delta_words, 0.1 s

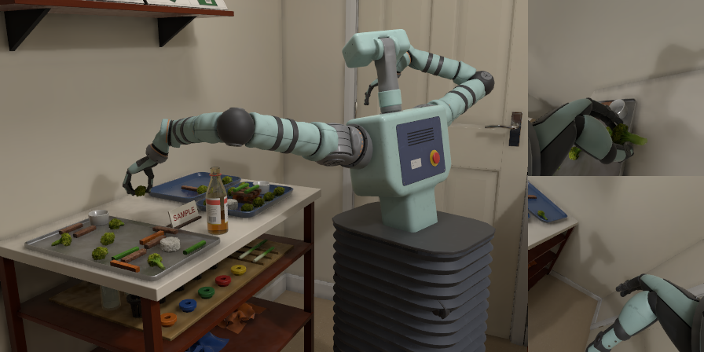R 422 231 1977, 0 100 0, -67 0 74, 81, tips 13 -10 103, 18 89 104, 3 90 105. L -371 410 1467, -5 98 20, 96 -1 28, 31, tips 13 -17 104, 20 -60 106, 6 -60 105. Base. Camera 508, -1 25 97, 100 2 0

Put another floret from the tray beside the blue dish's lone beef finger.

R right 0 tipaway 0 L right 5 up 3 away 66 cw 1 close 15t500494499i500503499m500502499 B500500500
